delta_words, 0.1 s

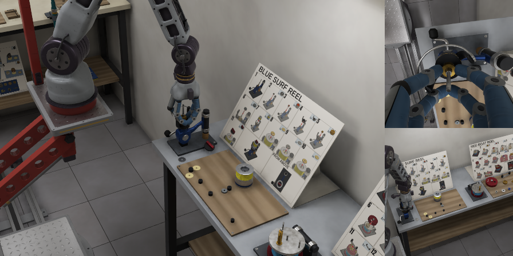R -14 982 1454, 0 100 0, 92 0 39, 16, tips 19 -16 146, 18 16 146, -18 4 146, -18 -6 146. Base. Camera 1105, 1 58 82, 100 -1 0

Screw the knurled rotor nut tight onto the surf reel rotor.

R left 9 down 1 near 1 cw 30 close 15t500515493i500477490m500478488r500520489 B500500500
